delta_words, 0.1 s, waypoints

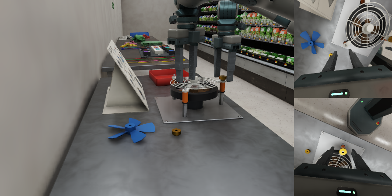R 307 240 968, 0 100 0, 33 0 -94, 74. L 130 203 822, 0 100 0, 82 0 57, 48. Camera 1189, -1 32 95, 100 3 0

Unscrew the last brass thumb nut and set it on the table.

R up 1 cw 46 close 40 L near 1 ccw 1
